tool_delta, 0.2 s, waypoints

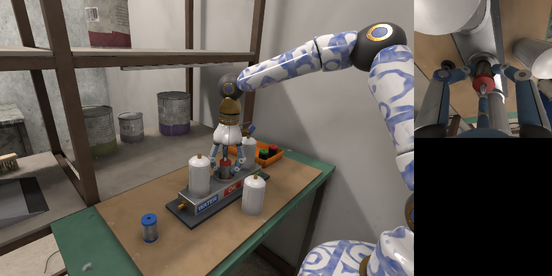R 69 353 614, 0 100 -1, -1 -1 -100, 36, tips 0 -24 146, 22 14 146, -23 14 147. Base. Camera 460, 1 38 92, 100 -3 0

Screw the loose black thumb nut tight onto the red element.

R500500479500500499510t500493500i504502500m497502500
